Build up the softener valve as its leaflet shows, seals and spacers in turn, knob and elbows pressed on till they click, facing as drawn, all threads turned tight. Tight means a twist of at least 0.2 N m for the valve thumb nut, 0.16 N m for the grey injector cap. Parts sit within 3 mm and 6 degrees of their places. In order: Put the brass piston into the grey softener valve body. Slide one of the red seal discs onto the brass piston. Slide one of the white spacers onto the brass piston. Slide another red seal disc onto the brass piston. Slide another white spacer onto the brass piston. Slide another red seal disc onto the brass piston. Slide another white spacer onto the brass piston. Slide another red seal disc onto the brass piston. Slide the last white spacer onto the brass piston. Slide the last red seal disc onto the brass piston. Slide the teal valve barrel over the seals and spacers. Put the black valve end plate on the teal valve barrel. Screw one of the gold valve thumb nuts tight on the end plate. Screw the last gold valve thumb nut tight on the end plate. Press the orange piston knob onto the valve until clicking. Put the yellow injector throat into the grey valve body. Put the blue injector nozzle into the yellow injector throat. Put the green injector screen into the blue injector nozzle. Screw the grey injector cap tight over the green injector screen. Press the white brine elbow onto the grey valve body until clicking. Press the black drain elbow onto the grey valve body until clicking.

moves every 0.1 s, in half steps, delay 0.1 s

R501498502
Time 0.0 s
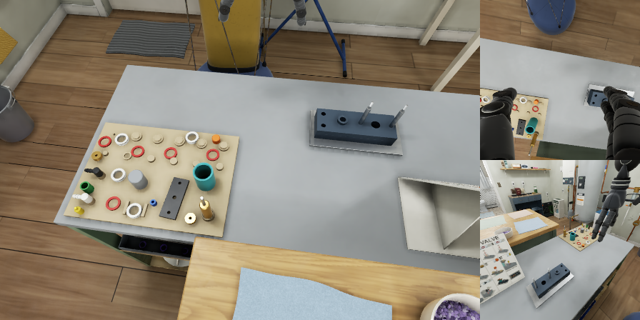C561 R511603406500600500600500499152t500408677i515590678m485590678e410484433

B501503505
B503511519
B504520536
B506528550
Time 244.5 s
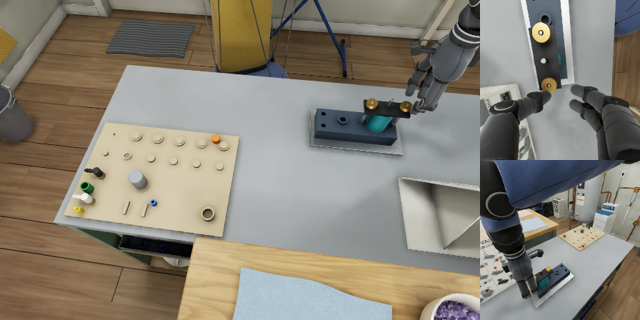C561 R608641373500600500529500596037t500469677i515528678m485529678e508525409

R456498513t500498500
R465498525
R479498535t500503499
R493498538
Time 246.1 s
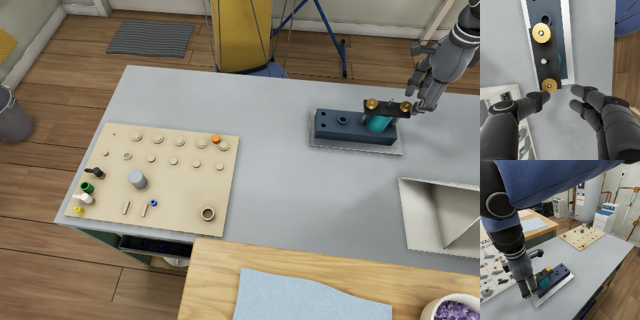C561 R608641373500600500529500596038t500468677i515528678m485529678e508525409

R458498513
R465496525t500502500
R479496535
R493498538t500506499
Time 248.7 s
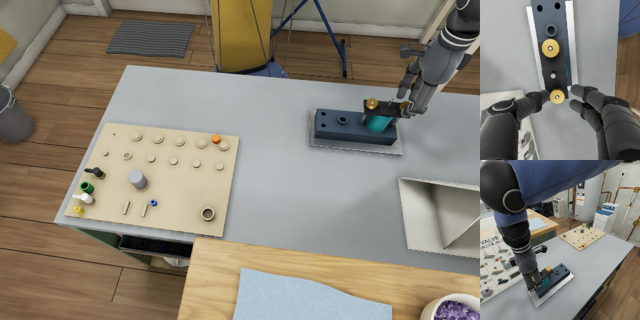C561 R604640372501600500530500595036t500470676i515528678m485529678e504524408

R500498498500456500500t500504499i500496499m500496499
R500496498500448500500t500503500i500496500m500497500
R500498498498448500500t500503499i500497499m500497499
R500498500498448500500t500508498i500494498m500494498
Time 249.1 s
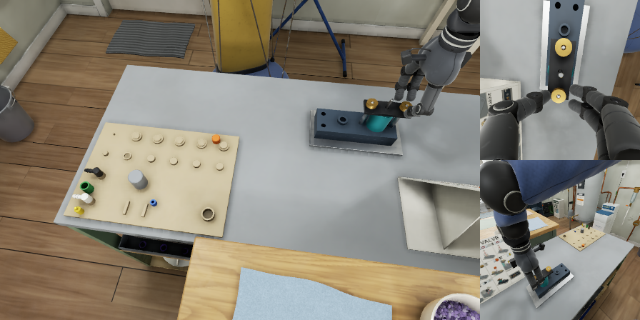C561 R604640371501600500499500600030t500473676i515525678m485526678e505521409

R500498500500448500500t500500501i500499500m500499500
R500496498500448500500t500504499i500496499m500497499
R500496498500452500500t500508498i500494499m500494499e518484511
R500498500498470500500t500512496i500490498m500491498
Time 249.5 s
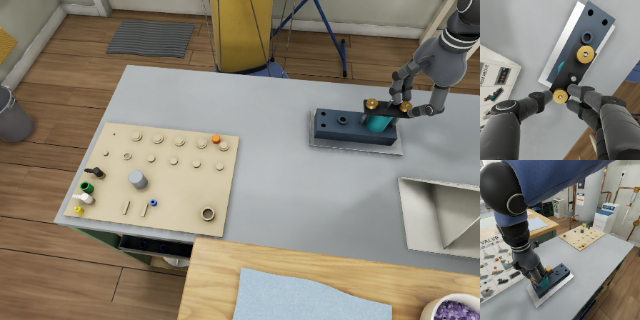C561 R604641370501600500460500592024t500476675i515522677m485523677e507516411

Rt500497502i500503502m500502502
Rt500494502m500505502
Rt500493503i500508502m500506502
Rt500501501i500497500m500498501
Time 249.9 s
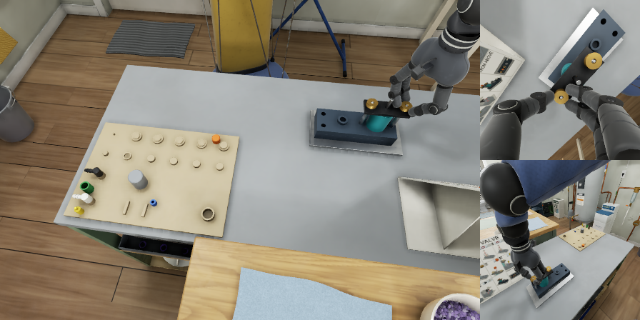C561 R604641370501600499452501588024t500476676i515522678m485523678e507516411

Rt500504500m500496500
Rt500506500m500495500
Rt500506500i500495500m500494500
Rt500505500i500496500m500495500
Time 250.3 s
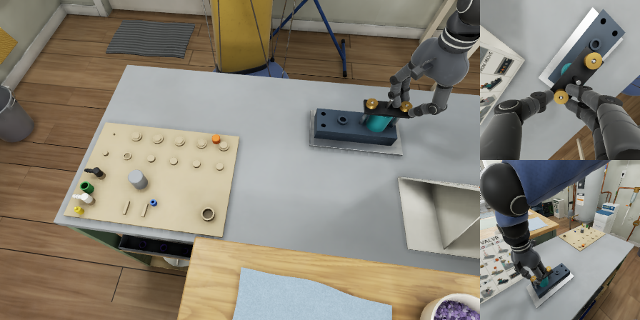C561 R604641370501600499452501588017t500479677i515518678m485520678e507516411

Rt500500499i500495500m500500499
Rt500506498i500497499m500496498
R502498502t500514494i500492496m500490496
Rt500521491i500487494m500484494
Rt500521491i500485494m500484494
R500496504500506500500m500484494
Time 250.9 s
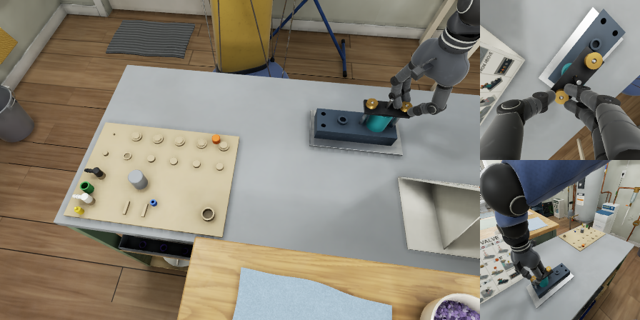C561 R604641370501600499452501588013t500482676i515516678m485518678e507516412

R500496504500542500500
R500496504500582500500
R500496504500600500500
R500496506502602500500
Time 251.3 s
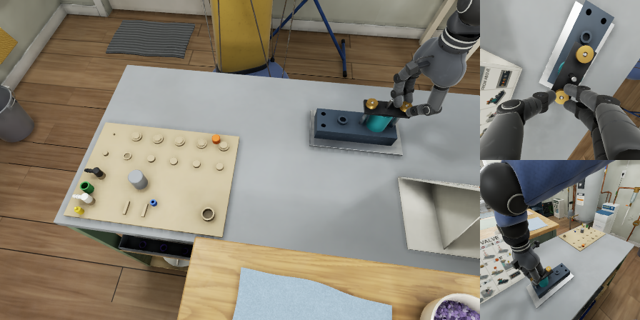C561 R604641370501600499491501600012t500482676i515516678m485518678e505522409

R500496506502604500500e498540490
R502496504500604500500
R502496504500602500500
R502496504500596500500e500536494
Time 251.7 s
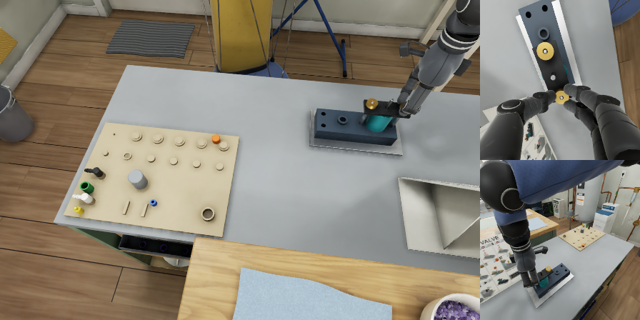C561 R603641370500600500564500577012t500482676i515516678m485517678e503530406

R502498504500568500500e504514500
R502496502500538500500e510492506
R502496502500516500500
hold
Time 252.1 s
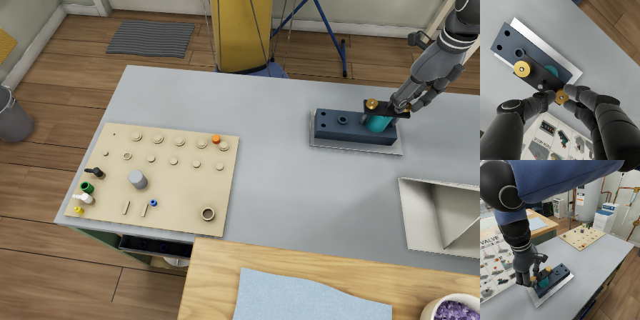C561 R603641370500600500591500542012t500482676i515515678m485517678e503529406

hold
Rt500515494i500490496m500489496e510496504
R504496502500492500500t500505498i500496499m500496499
R504496502500456500500t500499500i500501500m500501500e514480510
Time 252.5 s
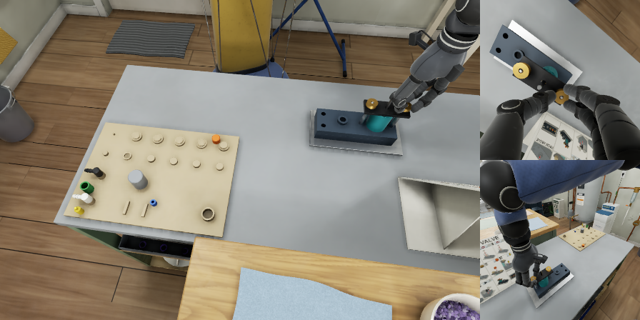C561 R603641370500600500590500543012t500481676i515516678m485517678e503528407

R504496502498418500500t500498500i500502500m500502500
R504496502498400500500t500497500i500503500m500504500
R502498502500398500500t500497499i500503499m500505500
R502498500500396500500t500497499i500506499m500505500e521466517
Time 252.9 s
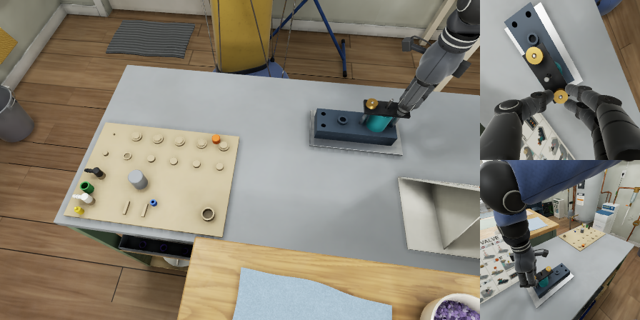C561 R604640370500600499550500587020t500477677i515519678m485520678e506521409

R500496502500394500500i500505500
R502496504498392500500
R502496502498396500500
R500496500500430500500
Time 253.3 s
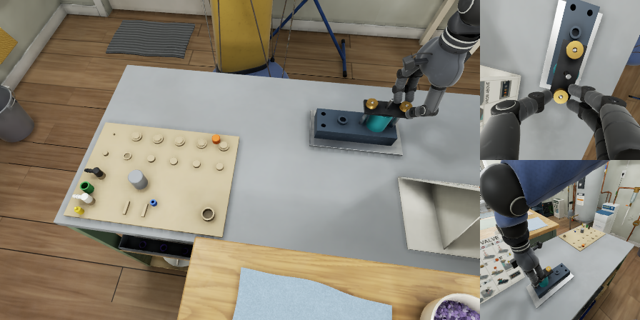C561 R604641370500600500472501596027t500474676i515524678m485524678e510511414

R500496502500474500500
hold
hold
R500498502500500500500t500501500i500498500m500498500
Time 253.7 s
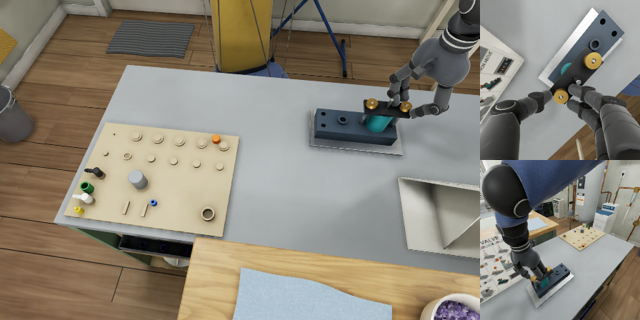C561 R604640370500600500452500588027t500474676i515524678m485524678e510510415

Rt500504500i500495500m500495500
hold
Rt500504500i500495500m500495500
Rt500504500i500495500m500495500
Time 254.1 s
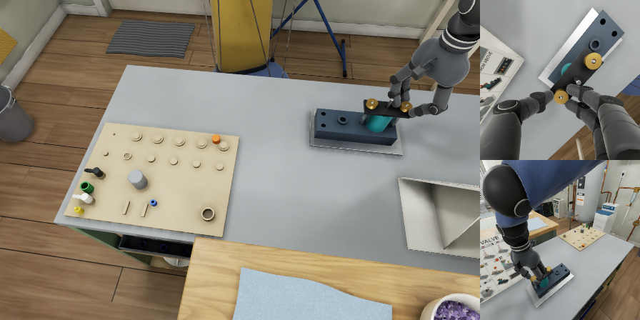C561 R604640370500600500452500588019t500478676i515520678m485520678e510510414

Rt500504500i500495500m500499500
Rt500499500i500495500m500501500
Rt500501499i500499499m500497499
Rt500509497i500494497m500491497
Rt500515495i500490496m500487496
R502498502500502500500t500514495
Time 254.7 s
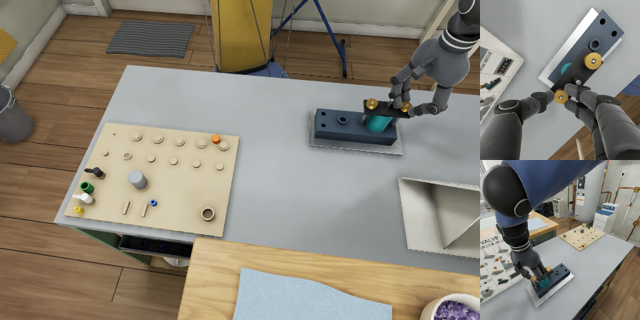C561 R604641370500600500452500588015t500480676i515516678m485518678e510510414

R502498504500528500500e504512498
R500498504500560500500i500490496
R500498504500574500500
R500498502500576500500t500515494i500490496m500487495
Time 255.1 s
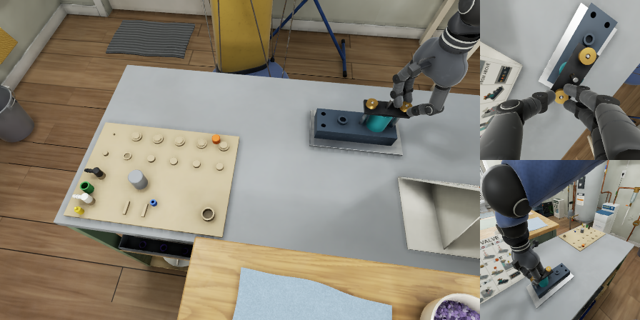C561 R604641370500600500480500598013t500481676i515515677m485517678e508514412

R500498502500556500500t500517493i500489496m500486495
R502498504500528500500t500519492i500487495m500484494
R502498504500510500500
Ri500488495
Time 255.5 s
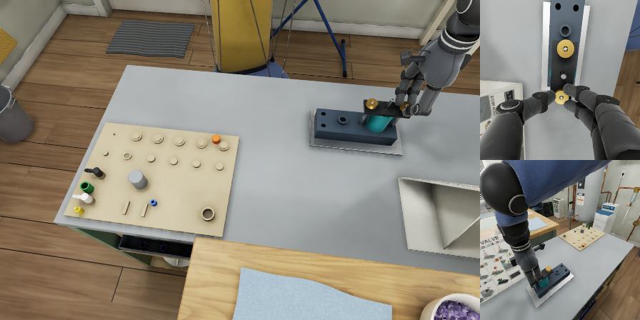C561 R603641370501600500513500599012t500481676i515514677m485518678e507517411

hold
hold
R502498504500546500500
R502498504500584500500e498536490
R502498502500564500500
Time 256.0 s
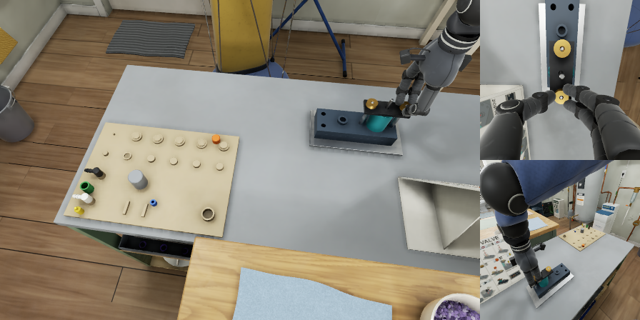C561 R603641370501600500534500594012t500481676i515514677m485518678e505520409

R502498502500526500500
hold
hold
R504498502498546500500
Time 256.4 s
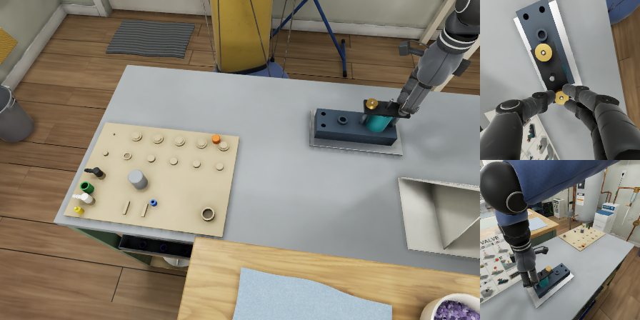C561 R603641370501600500551500586013t500481676i515513677m485519678e505521409

R504498502500584500500i500490496m500482493
R504498500500566500500
Ri500496498m500479492
hold
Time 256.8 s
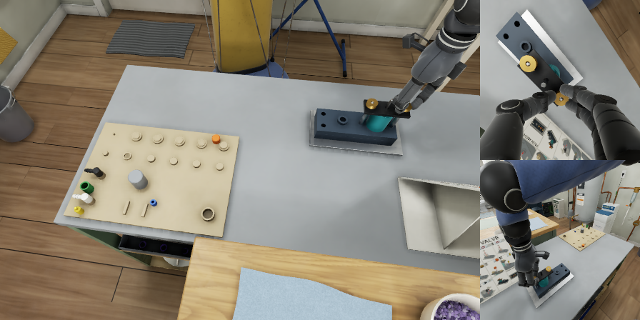C561 R603641371500600500581500559010t500482676i515508675m485520679e503526407

Ri500498499m500478491
Rt500515494m500482494
R506496496500500500500t500506498i500499500m500493498
R506496496500496500500t500499500i500501500m500501500
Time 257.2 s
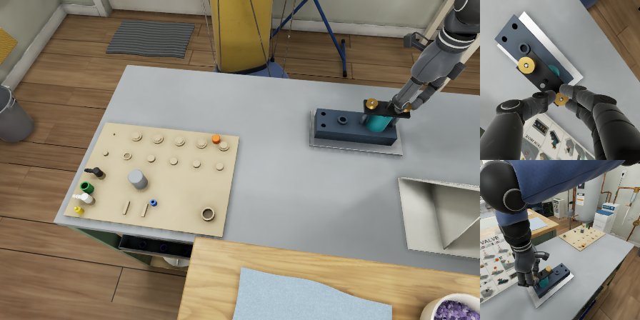C561 R603641371500600500581500559011t500481676i515509676m485521679e504526407

R506496496498496500500t500498500i500502500m500502500
Rt500497500i500504500m500503500
R506488496t500496500i500505500m500504500
R506478496t500493500i500515501m500505499e506486506
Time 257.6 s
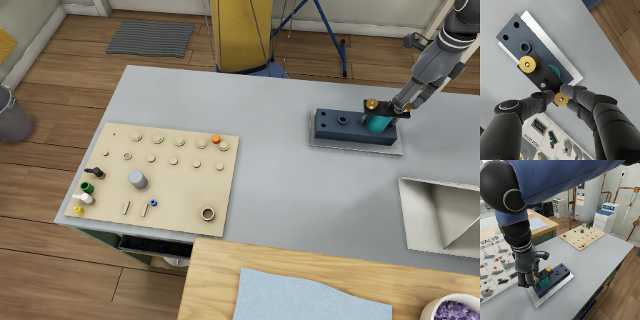C561 R603640371500600500579500561017t500478676i515510676m485524679e504526407

R502456496t500495500i500518502e504458512
R492442498500500500500i500518502m500501499e496442514
R468442503500496500500i500507501m500499500
R444454504500492500500i500500501
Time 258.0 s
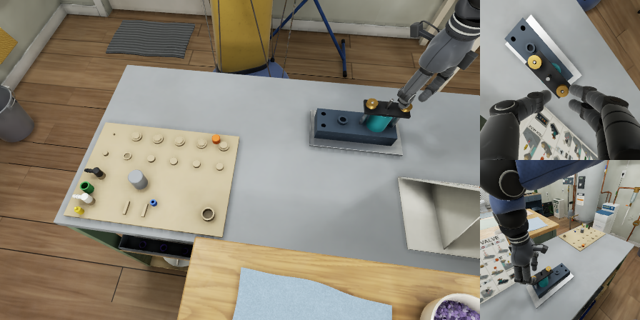C561 R600630370500600499579500562032t500473676i515529678m485527678e501515409

R420478499500490500500
R404500497502488500500
R398514497502488500500e407496479
R396518499500488500500e407496483
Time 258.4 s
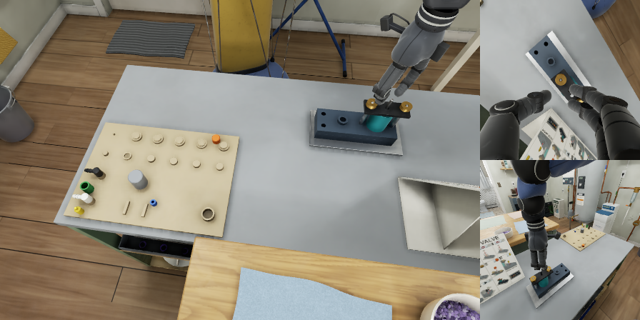C561 R580629369501600499573500568030t500473676i515526678m485526678e481510405

R398518501500486502500e410500487
R396518501502486502500e412506489
R396520499502488502500e408516489
R396520499500488500500e406520491
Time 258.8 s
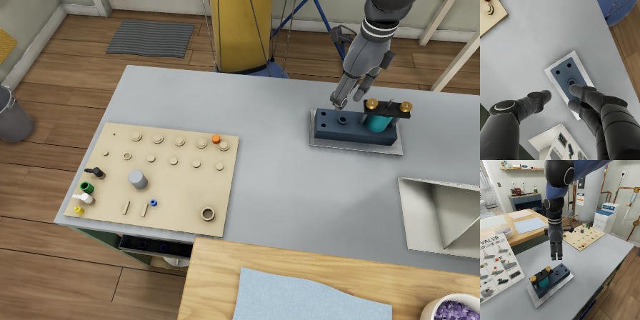C561 R557634368501600499566500575030t500473676i515526678m485526678e459511402

R396520499500486500500
R396518499500486502500
R398518499500488502500
R398518499502488502500e418508509
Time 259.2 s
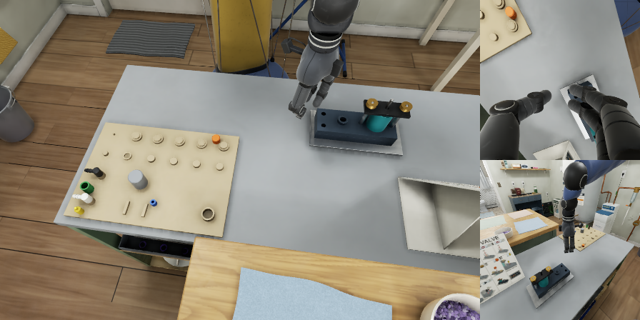C561 R534639367501600499558501582030t500473676i515526678m485526678e438513402

R396520499502486500500e418504513
R396518499500486500500
R396518499500488502500
R398518499500488502500
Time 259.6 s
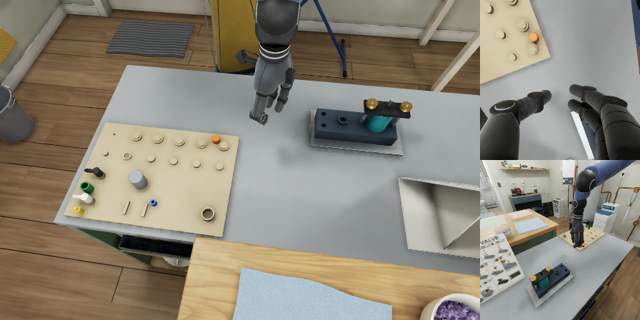C561 R511644366501600499549500587030t500473676i515526678m485526678e418513406

R400520499500486500500e421512523
R400522499500488500500e417520525
R410528501500490502500e431534518
R422536501500490502500
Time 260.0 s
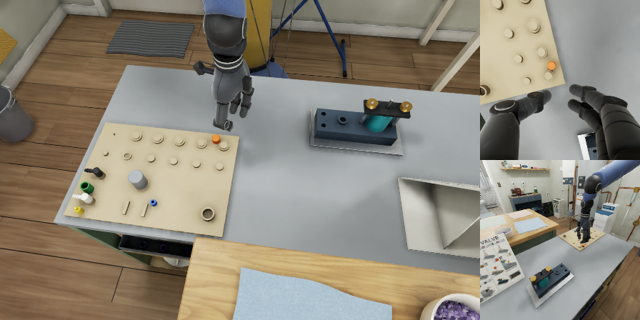C561 R489649365501600500541500591030t500473676i515526678m485526678e400517411

R448542500e458546507
R470542501500496500500e470556501
R486534502e486546496
R496520502
